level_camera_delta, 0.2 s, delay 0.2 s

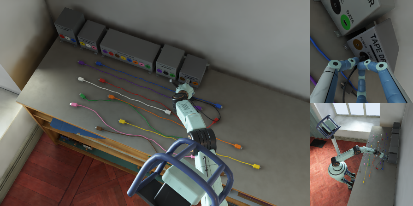R 187 1634 899, 24 61 75, 92 -39 2, 6, tips 0 -15 145, -2 -1 136, -14 9 146. Base. Camera 2512, 0 90 43, 100 0 0

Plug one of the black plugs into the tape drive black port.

R498500505498512500499t500522486i493498498m527478476 B500500500
